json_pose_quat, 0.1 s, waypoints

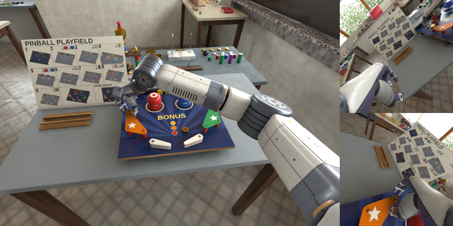R 611 88 896, -3 4 -100, 71 71 1, 36, tips 15 21 124, 24 72 125, 6 72 125, -10 40 65, -21 39 59. L 379 443 1007, 0 0 -100, -99 10 0, 18, tips 15 -24 124, 15 -70 125, 6 -44 74, -10 -40 66, -21 -39 59. Base. Head -7 44. Camera 132 -10 1329, 72 -9 -69, -12 -99 0
{"right": {"position": [0.611, 0.088, 0.896], "rotation": [0.021, -0.383, -0.924, -0.012], "gripper": 0.036, "thumb": [0.015, 0.021, 0.124], "index": [0.024, 0.072, 0.125], "middle": [0.006, 0.072, 0.125], "ring": [-0.010, 0.040, 0.065], "little": [-0.021, 0.039, 0.059]}, "left": {"position": [0.379, 0.443, 1.007], "rotation": [0.001, -0.670, 0.742, 0.001], "gripper": 0.018, "thumb": [0.015, -0.024, 0.124], "index": [0.015, -0.070, 0.125], "middle": [0.006, -0.044, 0.074], "ring": [-0.010, -0.040, 0.066], "little": [-0.021, -0.039, 0.059]}, "base": [0.000, 0.000, 0.000], "head": [-0.123, 0.764]}

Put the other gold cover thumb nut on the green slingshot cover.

{"right": {"position": [0.608, 0.068, 0.936], "middle": [0.006, 0.073, 0.125], "little": [-0.021, 0.040, 0.059]}, "head": [-0.125, 0.763]}
